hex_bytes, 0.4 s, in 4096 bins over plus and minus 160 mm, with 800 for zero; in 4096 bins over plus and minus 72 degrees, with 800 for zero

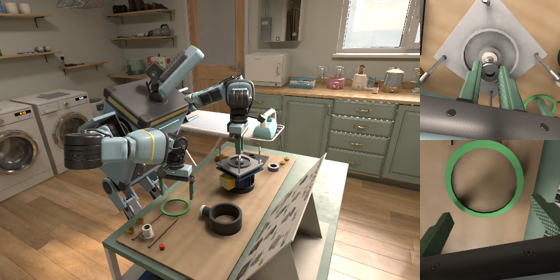R -154 577 837, -5 100 -4, -96 -4 26, 107. L 98 450 943, 1 100 1, -37 1 -93, 22. Base. Camera 633, -2 39 92, 100 5 0

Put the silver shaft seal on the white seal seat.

80080080080080080005E7FB7F58967D07FF809E36800800800
